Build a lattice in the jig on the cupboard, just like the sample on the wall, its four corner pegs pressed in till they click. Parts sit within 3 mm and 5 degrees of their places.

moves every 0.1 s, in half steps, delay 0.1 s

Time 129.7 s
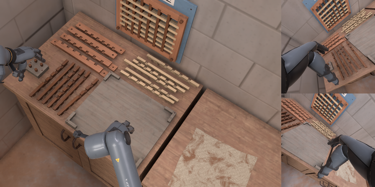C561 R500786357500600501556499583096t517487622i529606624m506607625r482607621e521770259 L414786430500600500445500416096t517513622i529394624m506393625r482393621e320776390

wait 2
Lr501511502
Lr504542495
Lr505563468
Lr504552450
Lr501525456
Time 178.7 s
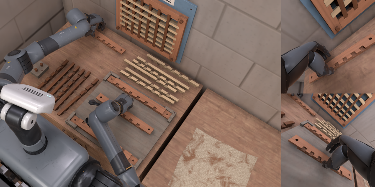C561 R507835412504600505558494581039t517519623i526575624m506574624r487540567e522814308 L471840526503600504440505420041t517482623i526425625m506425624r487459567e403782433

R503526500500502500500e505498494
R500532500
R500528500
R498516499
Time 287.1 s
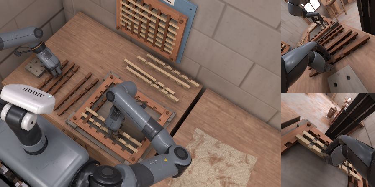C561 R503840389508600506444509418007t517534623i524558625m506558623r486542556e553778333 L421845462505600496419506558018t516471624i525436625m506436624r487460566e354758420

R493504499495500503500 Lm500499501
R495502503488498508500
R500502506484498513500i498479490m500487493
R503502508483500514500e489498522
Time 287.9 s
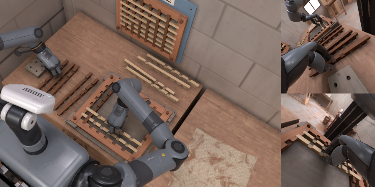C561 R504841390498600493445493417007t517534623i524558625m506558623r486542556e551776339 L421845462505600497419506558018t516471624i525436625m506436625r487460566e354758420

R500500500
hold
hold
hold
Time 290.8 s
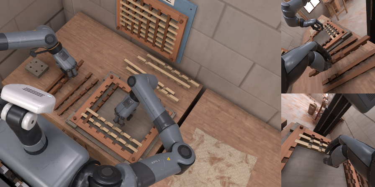C561 R512833399495600496416494446018t517530623i525564624m506564624r487540566e556772334 L447828448499600501418499557007t516464623i525440625m506439624r487458557e358754424

R529500528502538501500 L598498445505500504500e548542531
R527500526499540502500 L598498445505500504500
R528500529500540500500 L597500446
R528500529502538501500 L595500448504498501500
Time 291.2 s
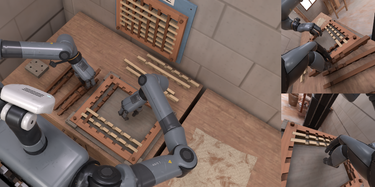C561 R518833405493600497404493473018t517530623i525564624m506564624r487540566e557772331 L468828437496600504418494557007t516464623i525440625m506439624r487458557e370764430

R526500528502538501500 L595502448505498504500
R525500527500538500500 L594504446505500504500
R526502528500538500500 L576514458505500504500
R528500529502538501500 L545530475
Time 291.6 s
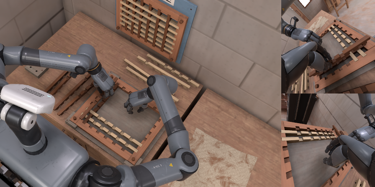C561 R524833411493600500400493501018t517530623i525564624m506564624r487540566e558772328 L489829425493600507418490557007t516464623i525440625m506439624r487458557e387774434

R526500528502538501500e507494485 L518530489
R523500528500538500500 L503516497
R523500528500538500500
R526500528502538501500
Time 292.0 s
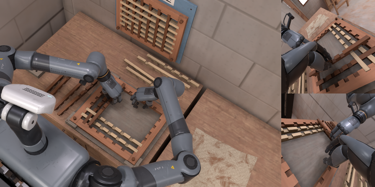C561 R529833418492600502405492529018t517530623i525564624m506564624r487540566e559772326 L493834423492599507418489556007t516464623i525440625m506439624r487458557e390777434

R527500526502538501500
R527500526500538500500
R526500528500538500500
R525500529503538500500
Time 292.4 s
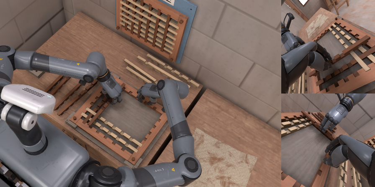C561 R536833424492600504417491555018t517530623i525564624m506564624r487540566e560772324 L493834423492599507418489556007t516464623i525440625m506439624r487458557e390777434

R523500528503538500500
R525500527501538498500e505492491
R525500527501538498500e505490494
R525500529503538500500 Lt508464481m500519490r500499499
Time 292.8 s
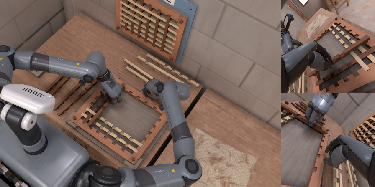C561 R541833430494600507436491576018t517530623i525564624m506564624r487540566e561771322 L493834423492599507418489556007t516464623i525440625m506439624r487458557e390777434

R525500529503540500500
R525500527501540498500
R525500527501538498500
R525498529503538500500
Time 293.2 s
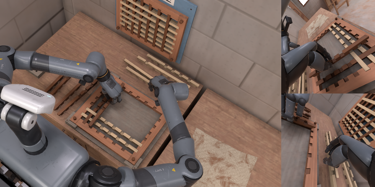C561 R547833436496599509461490591018t517530623i525564624m506564624r487540566e560771323 L493834423492599507418489556007t517464623i525440625m506440624r486457556e390777434

R525500529503538500500
R526500528501538498500
R525500529501538498500
R525500529501540498500
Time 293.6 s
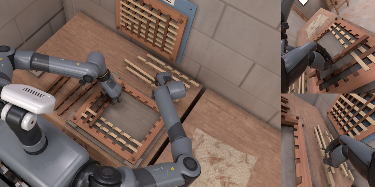C561 R553833442499599511488489599018t517530623i525564624m506564624r487540566e558774325 L493834423492599507418489556007t517464623i525440625m506440624r486457556e390777434

R525500529501540498500
R526502528501538498500
R526502528501538498500
R525500529501540498500
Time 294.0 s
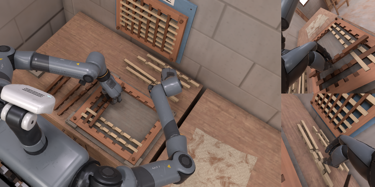C561 R558833448502599511516488598018t517530623i525564624m506564624r487540566e554779330 L493834423492599508418489556007t517464623i525440625m506440624r486457556e390777434

R525500529501540498500
R525500529501538498500
R528504532501538498500e472504545
R531512537501538498500e464498557
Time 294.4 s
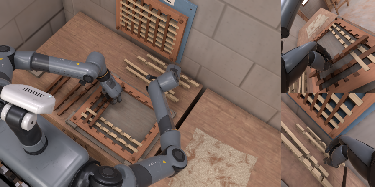C561 R564833455505599511543488589018t517530623i525564624m506564624r487540566e548782338 L493834423492599508418489556007t517464623i525440625m506440624r486457556e390777434

R531522540501528498500
R525530538501514498500
R517526526
R509514511498502499500 Lt505464481i498522490
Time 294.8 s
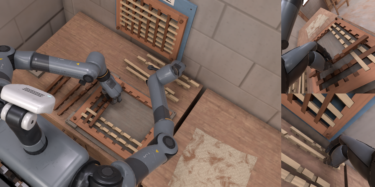C561 R570838463507599511558487581018t517530623i525564624m506564624r487540566e540781349 L493834424492599507418489556007t517464623i525440625m506440624r486457556e390777434

hold
hold
hold
hold
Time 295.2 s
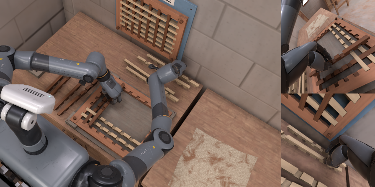C561 R571839463507599510558487580018t517530623i525564624m506564624r487540566e539781350 L493834423492599507418489556007t516464623i525440625m506440624r486457556e390777434

R495500490499500502500t500496500i500504500m500504500 L497512500
R489500482497500503500t500491500i501509500m500510500 L497522500498502499500
R486498477496498502500t500486500i501514500m500514500 L499520502
R486498477496498502500t500483500i502517500m500517500 L502510504
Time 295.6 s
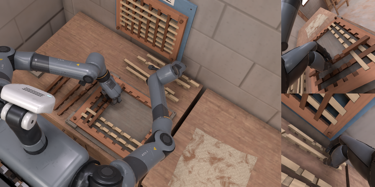C561 R569839461506599509558489581029t517524623i526570624m506570624r487540566e542782347 L492837424493600507418490557007t516464623i525440625m506440624r486457556e390778433

R486500480495500503500t500482500i502518500m500517500 L502508501
R486500483496500505500t500481500i502518500m500518500 L500508500
R486498485496498505500t500483500i501515500m500516500 L498508499
R488500487495498503500t500489500m500510500 L498508499
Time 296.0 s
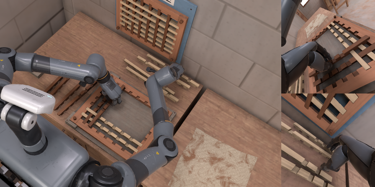C561 R566839457504600506558493581073t517502624i528592625m506592624r487540566e544783343 L493839424493600507418490557007t516464623i525440625m506440624r486457556e390778433

R488500490495500503500 L498512499499500502500
R485500493495500503500 L501510498
R484498497495500503500 L503506497499500502500
R482498500496500505500 L505506497
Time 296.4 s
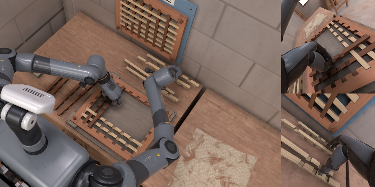C561 R563839454502600502558497582088t517494624i528599624m506599624r487540566e544783343 L492840424492599506419490557007t516464623i525440625m506440624r486457556e390779433

R483500504496498505500 L508506497
R486502507495498503500 L508506497
R487500510495500503500 L508504497498498499500
R484500510 L507502495
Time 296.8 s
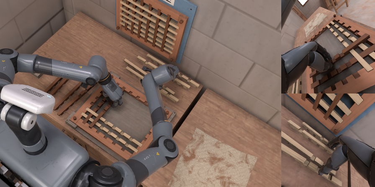C561 R559839455499600499557501582088t517494624i528599624m506599624r487540566e543782345 L494841423491599506418490557007t516464623i525441624m506440624r486457556e392780433

R485498511499500502500 L504502493t507462481m500517491
R488500508497500500500 L501502493498502496500
R491500508 L498502496494502489500
R489500506499500502500 L494500500487500484500
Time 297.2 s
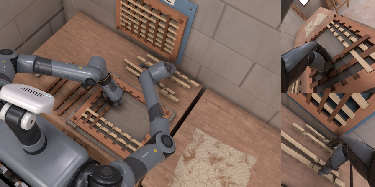C561 R556839458498600497557504582088t517494624i528599624m506599624r487540566e540782348 L494842423494600504418493557008t516465624i525441624m506441624r486457556e390780432

R489498506 L492500503486500480500
R490498505 L493500505487500481500
R495500503 L496502505494500492500
R497500503 L500502503500500503500
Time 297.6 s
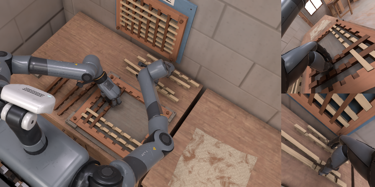C561 R554839459497600497557504582088t517494624i528599624m506599624r487540566e539782349 L493842423507600495418508557007t516465624i525441624m506441624r486457556e385781430

R499500502
R499500502
hold
hold
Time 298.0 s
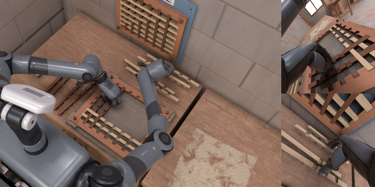C561 R554839459497600497557504582088t517494624i528599624m506599624r487540566e539782350 L493842423505600496418506557007t516465624i525441624m506441624r486457556e386781430

hold
hold
R500508500 L501500498503500503500t504479492i499510496m500509496
R499516502501498498500 L501502498t500499500i500501500m500501500
R499516502 L501504498500502503500t500501500i500499500m500499500
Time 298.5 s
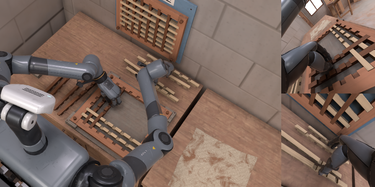C561 R554840459497600497557504582088t517494624i528599624m506599624r487540566e538782350 L493842423504600497418505557008t516465624i525441624m506441624r486457556e386781430

R500508500500500500500 L500504500t500501500i500499500m500499500
R495504493 Lt500501499i500498499m500498499
R490504487e513502485 L499500502t500502500i500498500m500497500
R489504482 L500498500t500505499i500495500m500495500r500501504
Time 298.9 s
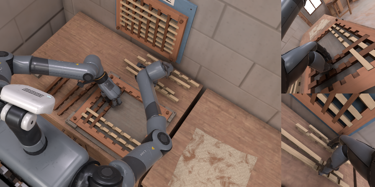C561 R553841459498600498557503582089t517494624i528599624m506600624r487540566e539783349 L493843423503600497418504557013t516468624i525438624m506438624r486457556e387781431

R489504480m500499501 L500492500t501504500r500503506
R489504480 L497476500t501502500i500498500m500499500r500502507
R490504481m500498501 L488462505t501500500i500501500m500501500r500501506e485474508
R489504482 L457462519500502500500t500499500r500500504
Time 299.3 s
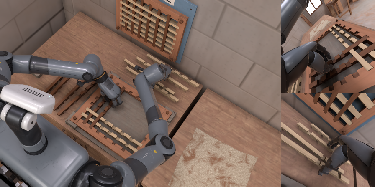C561 R551841455498600498557503582089t517494624i528599624m506601625r487540566e542784345 L493839423503600497418504557021t517472624i525434624m506435624r487460563e385779431

R489504482m500497500 L426468531500506500500r500500503
R492502488 L404482538500508500500
R497498495m500497500 L395494542498508499500
R498492499 L397506543498508499500
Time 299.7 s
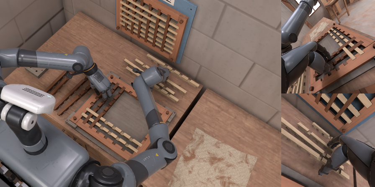C561 R549841453498600498557503582088t517494624i528599624m506599624r487540566e543785343 L476833430504600497421504561019t517471624i525436624m506435624r487460566e371769429

R506486500 L404512541500508500500
R521488500m500501500 L433526529
R538496501500502500500 L465538512499502502500
R550500506 L489528504
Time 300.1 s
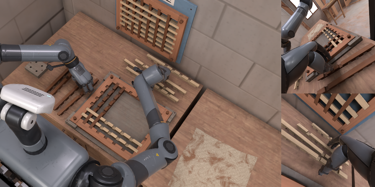C561 R551839453498600497557504582088t517494624i528599624m506598625r487540566e544784343 L459837437504600497423505564019t517471624i525436624m506436624r487460566e363765425

R555502513
R553502522500502500500 L500502500
R549502526
R540498530
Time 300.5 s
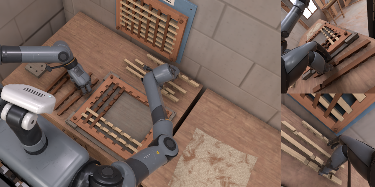C561 R563839456497600497558504581088t517494624i528599624m506599625r487540566e541780348 L459840437504600497424505564019t517471624i525436624m506436624r487460566e363766425

R530500529
R516506519
R506512505
R503512500
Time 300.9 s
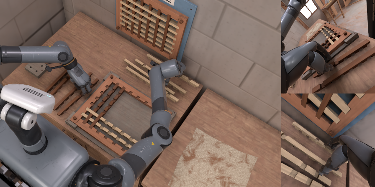C561 R568840461497600497558504581088t517494624i528599624m506599625r487540566e537778354 L458840438504600496423505564019t517471624i525436624m506436624r487460566e363766425

R498508499
R495504493
R490504487
R489502482
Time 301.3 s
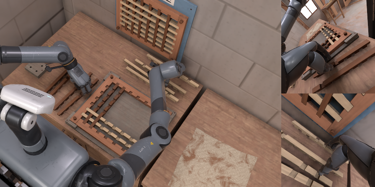C561 R568841460498600497558503581089t517494624i528599624m506600624r487540566e538779352 L458840437504600497424505564019t517471624i525436624m506436624r487460566e363766425

R490502481
R489502482
R489502482
R487502484m500498501e516502482
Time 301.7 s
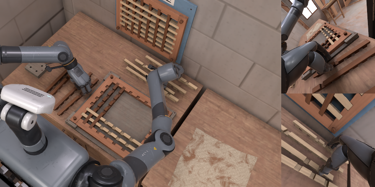C561 R565841456498600498558503581089t517494624i528599624m506600624r487540566e541781347 L458840437504600496423505564019t517471624i525436624m506436624r487460566e363766425

R490502484
R494500489
R498496496
R500490500m500498500
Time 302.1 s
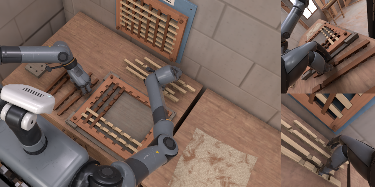C561 R564841454498600497558503581088t517494624i528599624m506599625r487540566e543782345 L458840437504600496423505564019t517471624i525436624m506436624r487460566e363766425

R500484503
R508488512504504498500m500500499
R516494522510510495500m500501500
R519500527511512491500m500501500
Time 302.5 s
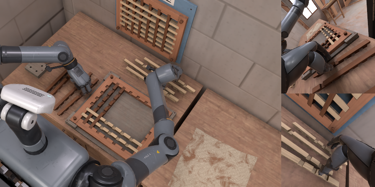C561 R565839456499600499560501580088t517494624i528599624m506598625r487540566e542781346 L458840437504600496423505564019t517471624i525436624m506436624r487460566e363766425

R518500528511510491500
R511500518508506494500
hold
hold
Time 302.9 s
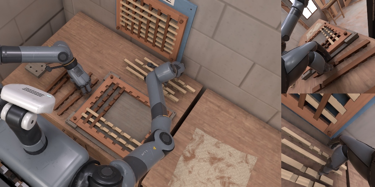C561 R568839460504600505565493576088t517494624i528599624m506599625r487540566e540781349 L458840438504600496423505564019t517471624i525436624m506436624r487460566e363766425

hold
R502500501t500503500i500496500m500498500
R502502504t500508500i499490500m500492500
Rt500511500i499487500m500488500
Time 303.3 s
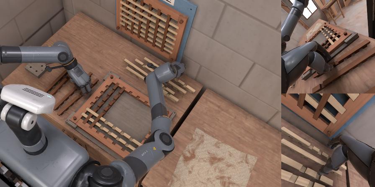C561 R569839460504600506565493576084t517496624i528596625m506598625r487540566e539781350 L458840437504600497423505564019t517471624i525436624m506436624r487460566e363766425

R502500501t500511500i499487500m500488500
R502500501t500510500i499487500m500488500
R502502501t500511500i499488500m500488500
R502502501500498500500t500510500i499488500m500488500
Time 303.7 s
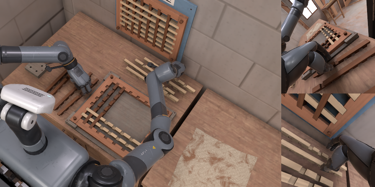C561 R569839461504600506564493576055t517509624i527579625m506582625r487540566e539781350 L458840437504600497423505564019t517471624i525436624m506436624r487460566e363766425

R502502501t500509500i499488500m500488500
Rt500509500i499490500m500488500
R502500501t500510500i500495500m500494500
R502500501i500499500
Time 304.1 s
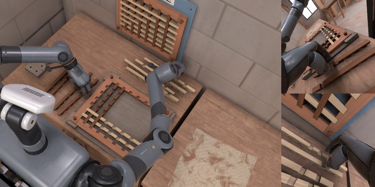C561 R569839461504600506564493577029t517521624i525566625m506567625r487540566e539781350 L458840437504600496423505564019t517471624i525436624m506436624r487460566e363766425

R500502503t500509498i500494499m500494498r500500499
R500502503499498502500t500502500i500499500m500497500r500500501
Rt500505499i500498499m500497499r500500501
R502500501t501517495i499493498m500493497r500500498
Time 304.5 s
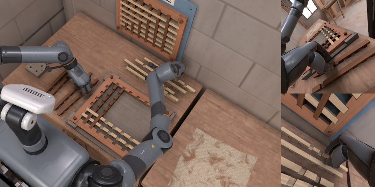C561 R569840462504600505563494577018t517528623i525562624m506563624r487540566e538780351 L458840437504600496423505564019t517471624i525436624m506436624r487460566e363766425

R502500501t500501500i500500501m500499500r500500499
R503500503t501507498i500497499m500497499r500500498
Rt499491503i500505501m500505502r500500501
R502502501500498500500
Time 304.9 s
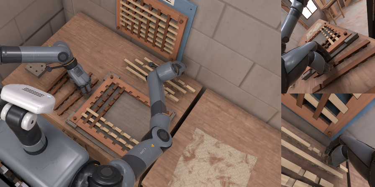C561 R570840462503600505563494577007t517536622i525560624m506560623r487540565e538780352 L458840437504600496423505564019t517471624i525436624m506436624r487460566e363766425

R502502501
Rr500500501
R502500501
hold
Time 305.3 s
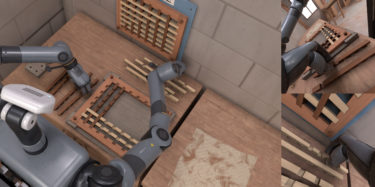C561 R570840463503600505562494578018t516530624i525563624m506564624r487540566e537780353 L458840437504600496423505564019t517471624i525436624m506436624r487460566e363766425

R500502503
R502510501
R500516500
R500518500
